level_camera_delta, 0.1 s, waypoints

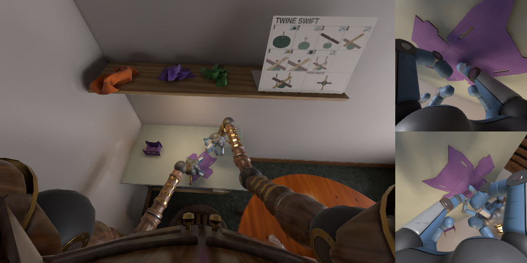R 98 952 480, -42 82 -39, -60 -58 -56, 15, tips 0 0 179, 35 0 132, 0 34 132, -35 0 132. L 2 1033 391, 37 86 35, -63 51 -58, 14, tips 0 -1 178, 34 0 132, 0 -34 132, -34 0 132. Base. Camera 1850, 0 81 58, 100 0 0

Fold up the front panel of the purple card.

R526562526507500492499t500500500i500500500m500500500r500500500 L500505499498501501516t500517507i500500500m500500500r500500500 B499500500
